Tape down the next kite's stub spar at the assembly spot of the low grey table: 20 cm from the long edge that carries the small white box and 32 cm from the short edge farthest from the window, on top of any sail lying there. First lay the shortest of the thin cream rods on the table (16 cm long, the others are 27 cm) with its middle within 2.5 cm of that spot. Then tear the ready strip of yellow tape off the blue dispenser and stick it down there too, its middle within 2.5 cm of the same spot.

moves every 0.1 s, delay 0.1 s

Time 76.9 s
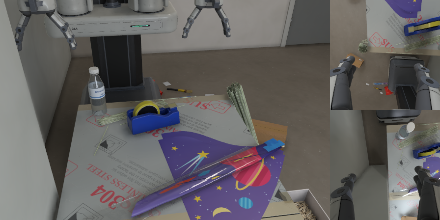C532 R417575457500600500599500513126t500425646i512574647m488574647e414522480 L536586510500600501401500487126t500575645i512426647m488426647e525532530

R500499501 L500499501
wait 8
R497498501 L498499499t500499500i500501500m500501500
R487498503500502500500 L490503494500501500500t500491500i500509500m500509500
R475499505500505500500 L480508488t500488500i500512500m500512500
R464499506500507500500 L469515481500502500500t500489500i500511500m500511500
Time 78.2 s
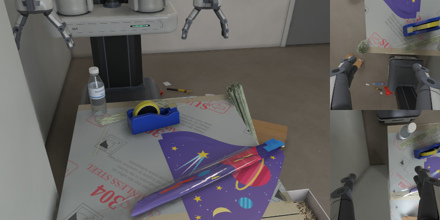C532 R414575457500600500599500511126t500425646i512574647m488574647e412522481 L534587508500600501401500488120t500569646i512432647m488432647e524533530

R459499507500508500500 L461519475499503500500t500492500i500511500m500511500
R456498508500508500500 L457521472499504500500t500494500i500511500m500511500
R457499508500508500500 L456521471500504500500t500494500i500511500m500511500
R464499507500507500500 L456521471500504500500t500494500i500511500m500511500
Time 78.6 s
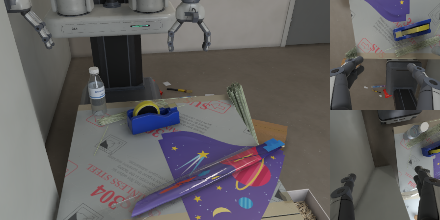C532 R398575460501600500600499500126t500425646i512574647m488574647e399523483 L519595498501600501400501492095t500558646i512446647m488446647e513539522

R473499505500506500500 L455521471499504501500t500493500i500511496m500511496
R486498503 L456522472499503501500t500492499i500511491m500511491
R494499502 L456522472499503501500t500492500i500513485m500513485
R500499501 L456522471499503500500t500491496i500511488m500511488
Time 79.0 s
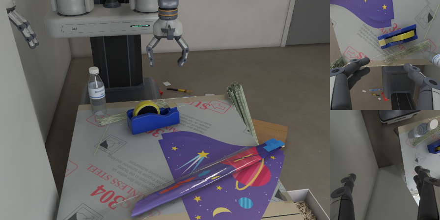C532 R389575462501600500600499494126t500425646i512574647m488574647e390523485 L501604486500600501400501497071t500550646i512461641m488461641e499546512

L455521471499504500500t500491493i500511493m500511493
L456521471500504501500t500491489i500510497m500510497
L456521471500504501500t500488487i500511499m500511499
L456522471499503501500t500490491i500511500m500511500
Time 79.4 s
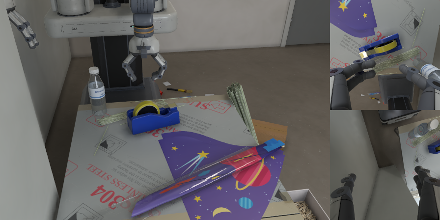C532 R389575462501600500600499494126t500425646i512574647m488574647e390523485 L483613474500600501400500502045t500537637i512475631m488475631e484553500

L456521472499503500500t500492495i500505500m500505500
L457522472499504500500t500494499i500504500m500504500
L457522472499504500500t500495500
L458525472499504501500t500492500i500502500m500502500
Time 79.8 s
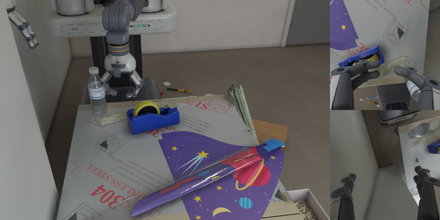C532 R389575462501600500600499494126t500425646i512574647m488574647e390523485 L465622462501600501400501508027t500527630i512483631m488483631e469561489

L460528474t500493500
L469535480500502501500t500494500
L479540487t500498500
L488536493t500498499i500503499m500503499
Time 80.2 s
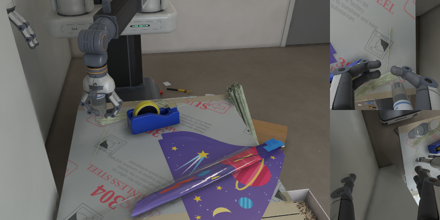C532 R389575462501600500600499494126t500425646i512574647m488574647e390523485 L450635453500600501401500511018t500519630i512484631m488484631e456571478

L493525496499500500500t500498500i500501500m500501500
L497511499t500497499i500502499m500502499
L499503500t500499500i500499500m500499500
hold
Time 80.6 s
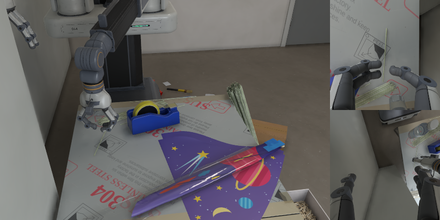C532 R389575462501600500600499494126t500425646i512574647m488574647e390523485 L448645451500600500401500511014t500517629i512486630m488486630e452581475

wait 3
R500497502 L501497501
hold
L501497501
hold
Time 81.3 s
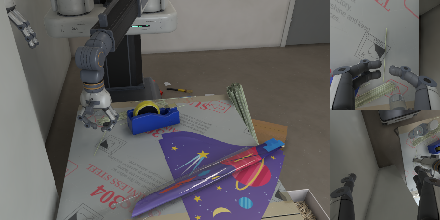C532 R389575462501600500600499494126t500425646i512574647m488574647e390522486 L448644451500600500401500511015t500517629i512485630m488485630e453581476

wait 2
L501510500
L502521499500501500500
L502525499
L501520500500501500500
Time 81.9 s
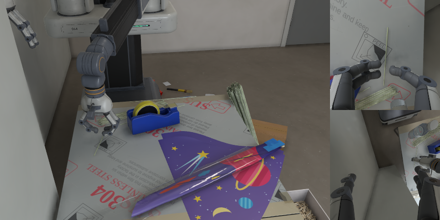C532 R389575462501600500600499494126t500425646i512574647m488574647e390522486 L448650451500600500401500512015t500517629i512485630m488485630e453584475

L500515500
L500512501
L500507501
hold
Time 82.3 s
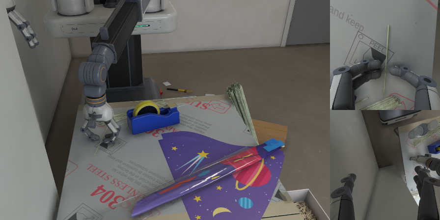C532 R389575462501600500600499494126t500425646i512574647m488574647e390522486 L448656451500600500401500513015t500517629i512485630m488485630e453591475

hold
Lt500496501i500503501m500503501
Lt500495501i500504501m500504501
Li500504501m500504501
Lt500497501i500504501m500504501
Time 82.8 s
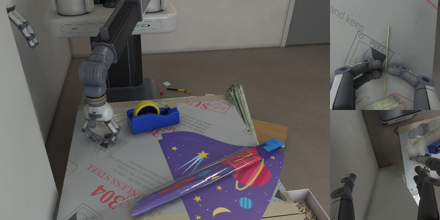C532 R389575462501600500600499494126t500425646i512574647m488574647e390522486 L449656451500600500401500513008t500513629i512488630m488488630e453591475

Lt500497500i500504500m500504500
Lt500497500i500504500m500504500
Lt500497500i500504500m500504500
Lt500497501i500504501m500504501
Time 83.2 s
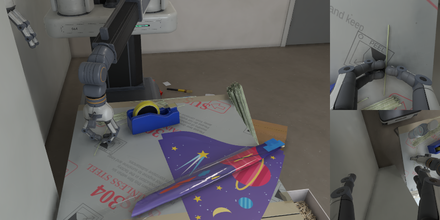C532 R389575462501600500600499494126t500425646i512574647m488574647e390522486 L449656451500600500401500513000t500509629i512492630m488492630e453591475

Lt500497501
Lt500501500i500499500m500499500
Lt500499499i500501499m500501499
Lt500499498
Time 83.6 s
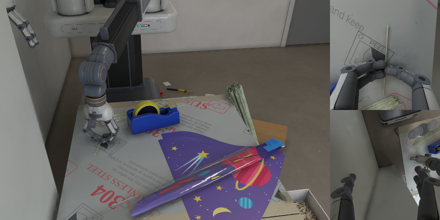C532 R389575462501600500600499494126t500425646i512574647m488574647e390522486 L449656451500600500401500513000t500508629i512494630m488494630e453591475

L500501501t500498499
L500498501
L500494501
L500491500
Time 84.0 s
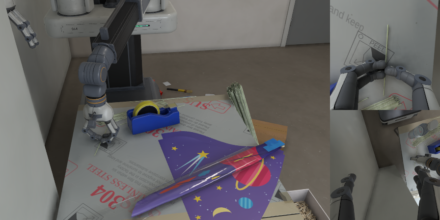C532 R389575462501600500600499494126t500425646i512574647m488574647e390522486 L449656451500600500401500513000t500508629i512494630m488494630e453591475

L500487500i500502499m500502499
L500482500
L500477501
L500475501
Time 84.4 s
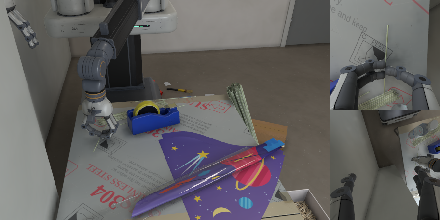C532 R389575462501600500600499494126t500425646i512574647m488574647e390522486 L448651450500600500401500513000t500508629i512494630m488494630e453587475

L500477501
L500486500
hold
hold
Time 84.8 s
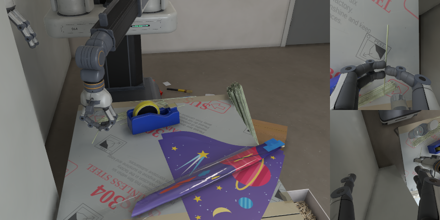C532 R389575462501600500600499494126t500425646i512574647m488574647e390522486 L448644451500600500401500513000t500508629i512494630m488494630e453580475

hold
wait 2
L509492496499504500500
L518484491498508499500
L528475484498513498500
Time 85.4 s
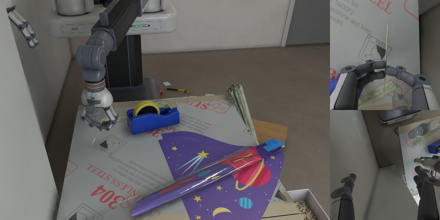C532 R389575462501600500600499494126t500425646i512574647m488574647e390522486 L451642449500600500401500516000t500508629i512494630m488494630e454580475

L534471481498516497500
L539471480497518497500
L541476483497518496500
L541483486497519496500
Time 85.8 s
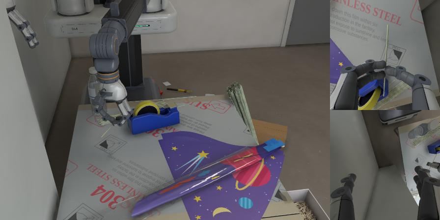C532 R389575462501600500600499494126t500425646i512574647m488574647e390522486 L464632442503600496407505537000t500508629i512494630m488494630e463571470

L540490489497519496500
L540494492497519497500
L540497494497519497500
L540498494497519496500
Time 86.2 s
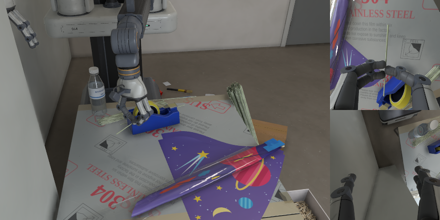C532 R389575462501600500600499494126t500425646i512574647m488574647e390522486 L480628437506599491421510560000t500508629i512494630m488494630e475568468

L540499495496519496500
L539499494496519496500
L540500495497519496500
L543506496497518496500
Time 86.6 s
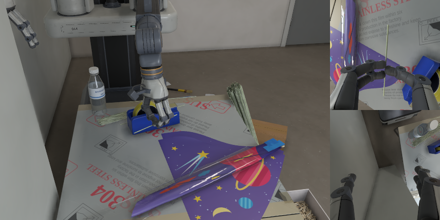C532 R389575462501600500600499494126t500425646i512574647m488574647e390522486 L496628434508598485440517578000t500508629i512494630m488494630e488568469

L545515499497517497500
L543526503498515497500
L539534507498511498500
L535538509498508498500
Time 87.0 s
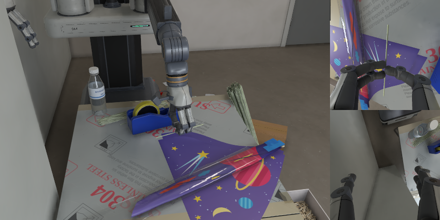C532 R389575462501600500600499494126t500425646i512574647m488574647e390522486 L514636434508598480460521589000t500508629i512494630m488494630e503574470

L530537509499506499500
L521530507499504499500
L513521505
L507514503
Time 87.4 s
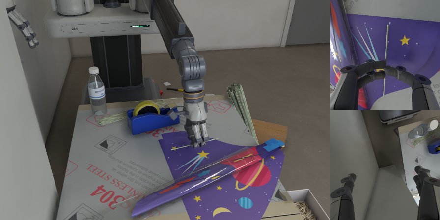C532 R389575462501600500600499494126t500425646i512574647m488574647e390522486 L524650436508597478467523591000t500508629i512494630m488494630e514587474

L503510501
L500505500
hold
L499499501500501500500
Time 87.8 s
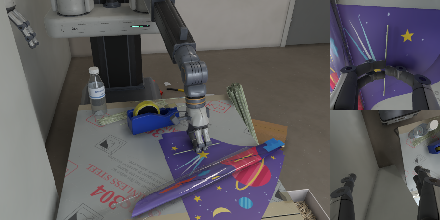C532 R389575462501600500600499494126t500425646i512574647m488574647e390522486 L526654437508597478467524591000t500508629i512494630m488494630e515591474

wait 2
L500498500
Lt500499500i500501500m500501500
Lt500499500i500501500m500501500
Lt500502500i500498500m500498500
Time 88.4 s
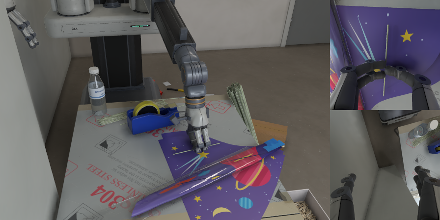C532 R389575462501600500600499494126t500425646i512574647m488574647e390522486 L526654437508597478468523592000t500508629i512494630m488494630e515591474

Lt500503500i500497500m500497500
Lt500505500i500495500m500495500
Lt500512500i500487500m500487500
Lt500512500i500487500m500487500
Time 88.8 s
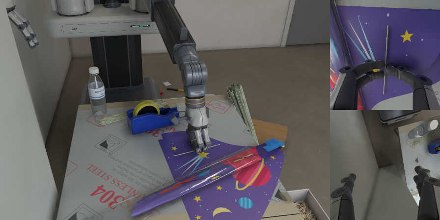C532 R389575462501600500600499494126t500425646i512574647m488574647e390522486 L526654437508597478468523592002t500511629i512492630m488492630e515591474

hold
hold
hold
Lt500501501
